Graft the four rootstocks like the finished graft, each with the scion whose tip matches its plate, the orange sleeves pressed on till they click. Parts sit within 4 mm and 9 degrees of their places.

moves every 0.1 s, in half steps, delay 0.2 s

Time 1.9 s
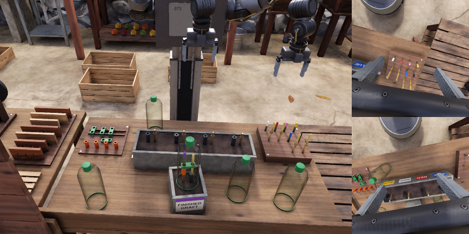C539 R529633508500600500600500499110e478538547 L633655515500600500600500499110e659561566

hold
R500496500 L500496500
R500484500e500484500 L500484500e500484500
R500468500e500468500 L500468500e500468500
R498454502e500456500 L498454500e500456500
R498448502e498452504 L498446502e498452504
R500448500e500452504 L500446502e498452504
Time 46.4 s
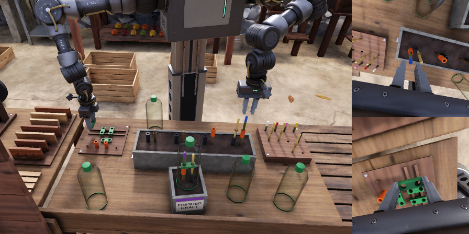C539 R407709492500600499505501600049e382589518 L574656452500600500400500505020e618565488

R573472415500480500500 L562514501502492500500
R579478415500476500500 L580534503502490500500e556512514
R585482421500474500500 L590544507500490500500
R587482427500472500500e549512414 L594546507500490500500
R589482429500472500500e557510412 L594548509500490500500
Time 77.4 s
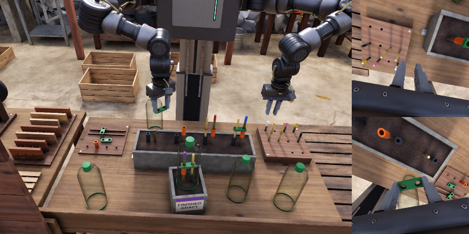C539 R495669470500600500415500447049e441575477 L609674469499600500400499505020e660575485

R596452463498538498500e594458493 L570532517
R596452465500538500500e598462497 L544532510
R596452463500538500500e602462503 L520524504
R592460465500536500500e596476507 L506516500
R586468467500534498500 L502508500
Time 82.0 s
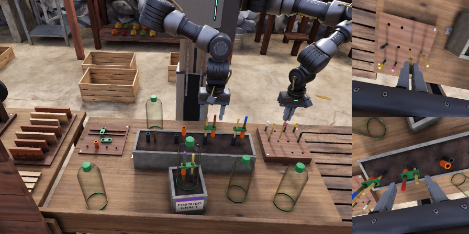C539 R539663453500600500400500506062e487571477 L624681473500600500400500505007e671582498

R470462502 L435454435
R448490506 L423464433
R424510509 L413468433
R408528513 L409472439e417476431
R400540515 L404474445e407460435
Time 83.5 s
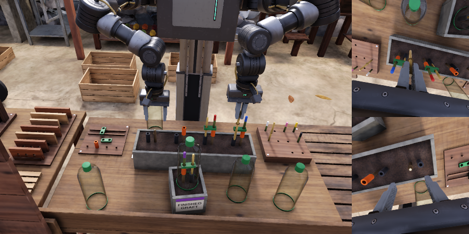C539 R479678461500600500400500506062e428578481 L556654440500600500400500505007e606561461

R400544513 L396474519500500502500
R398544515 L396478529e408486509
R398542515 L398480535e406476517
R398540515 L400486543e408484519
R396540515500500500500e436532555 L408496545e416498517
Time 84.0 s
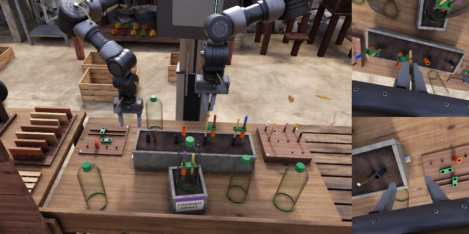C539 R453690464500600500400500506062e409584492 L529647444500600500400500505007e581556462

R400540515 L422512545
R402542513 L442526537
R410542511e460530548 L464538526
R424542511e470538540 L482538514
R442542507 L494530508
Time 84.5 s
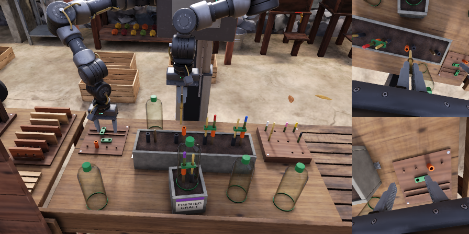C539 R426701468500600500400500505062e395592505 L508650455500600500400500505007e564559465

R466536504 L500518502
R484526502 L502508500
R496516502
hold
hold
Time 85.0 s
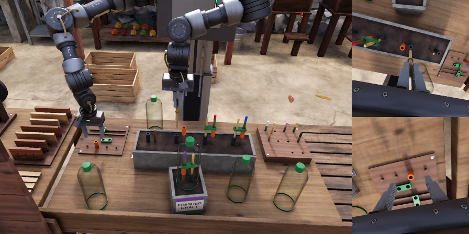C539 R414710469500600500400500505062e393598508 L506655456500600500400500505007e563563465

hold
R500500500500500500469 L500510496
L500520494
L498528494500500498500
L498528494
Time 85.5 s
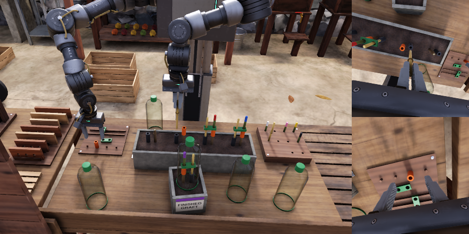C539 R414710470500600500400500505061e393598508 L506657456500600500400500505007e562564465

L498526496
R500500500 L500526500
R500506500 L500534500
R502516500 L500540500
R500530500 L500544500
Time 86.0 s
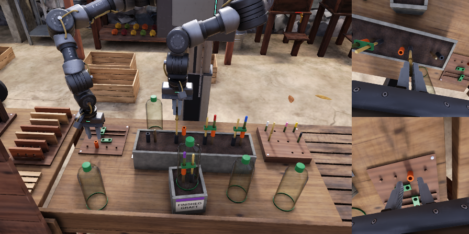C539 R414711469500600500400500505031e393599508 L506665455500600500400500505007e560570465

R500540500 L500540500
R500542500 L500530500
R502538500 L500518500
R500528502 L502510502
R500518502
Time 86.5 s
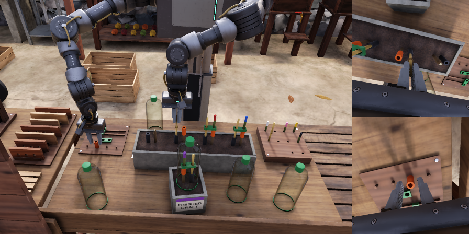C539 R414720469500600500400500505031e396605507 L505674455500600500400500505007e559576465

R500508500
hold
hold
R502498500500500500469 L500500500502500500514
hold
hold
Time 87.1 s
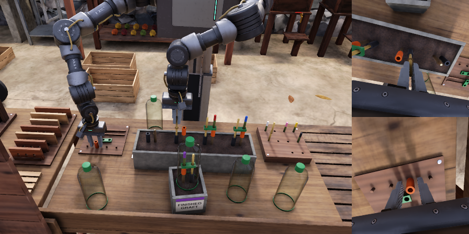C539 R414723469500600500400500505031e397607507 L506674455500600500400500505007e559577465

R500500500
hold
hold
R500498500 L502498500
R500488500 L502488500
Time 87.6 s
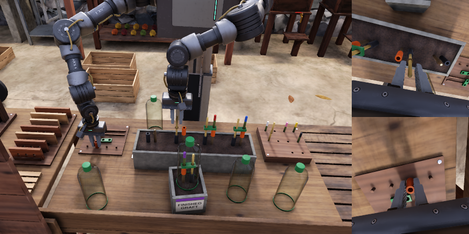C539 R415723469500600500400500505016e397607507 L506675455500600501400500505021e559577465

R500474500 L500472500
R500448500 L500448500
R504428500 L502432502
R516414498e482442504 L508426502e514442502
R532414496e490446498 L514436506
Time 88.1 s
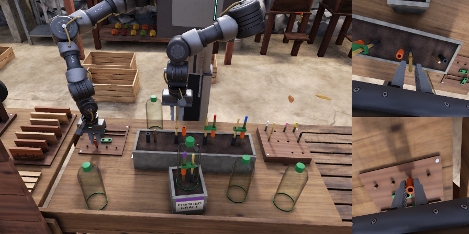C539 R414715469500600500400500506016e393600508 L506667455500600501400500505021e561570465

R556418490e506452482 L532458508
R576426485 L552480512
R592434481 L576504521
R598442481 L594524527
R598450483 L602536531500500500500
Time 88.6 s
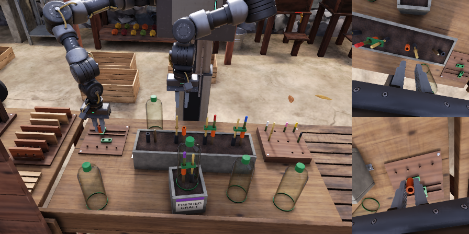C539 R428694467500600500400500506016e396588503 L514655457500600500400500505021e572562463

R600450481 L606540533
R600454481e560472445 L604544533e590522489
R602454481 L602544533e584522495
R602456481 L602544533
R602458481 L604542533
